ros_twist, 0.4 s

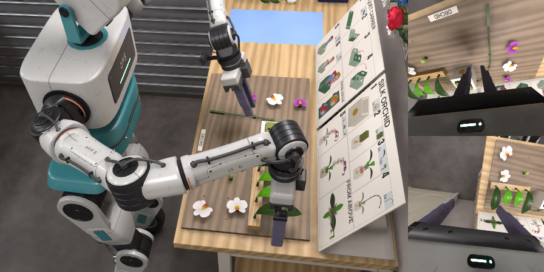R 576 -318 219, 0 0 -100, 0 100 0, 128. L 470 121 107, 33 -10 -94, 10 99 -7, 28. Base. Camera 549 -896 1149, -15 64 -75, 99 16 -6

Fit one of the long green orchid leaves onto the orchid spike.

right_twist: {linear: {x: 0.000, y: 0.000, z: 0.000}, angular: {x: 0.00, y: 0.00, z: 0.00}}
right_gripper: {position: 0.128}
left_twist: {linear: {x: -0.064, y: 0.117, z: -0.088}, angular: {x: 0.19, y: 0.69, z: 0.05}}
left_gripper: {position: 0.028}
cmd_vel: {linear: {x: 0.000, y: 0.000}, angular: {z: 0.000}}
